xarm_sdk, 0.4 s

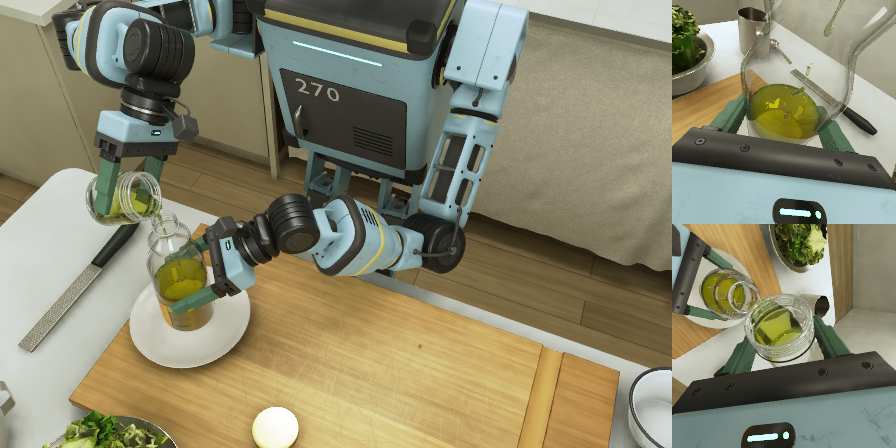R 589 -117 1267, 60 -6 -80, 79 -10 60, 71. L 584 -74 1092, 58 -71 -40, -78 -63 -2, 84. Camera 1013 375 1910, -60 -25 -76, -40 92 1
right.set_servo_cartesian([588.6, -117.1, 1267.2, 142.9, -1.0, 83.4])
right.set_gripper_position(551)
left.set_servo_cartesian([583.6, -74.0, 1092.0, -177.4, -66.6, -53.5])
left.set_gripper_position(647)

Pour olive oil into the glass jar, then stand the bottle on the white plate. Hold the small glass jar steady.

right.set_servo_cartesian([587.1, -116.1, 1266.2, 147.4, -15.7, 82.8])
right.set_gripper_position(475)
left.set_servo_cartesian([582.7, -74.2, 1093.7, -177.3, -66.8, -53.6])
left.set_gripper_position(570)
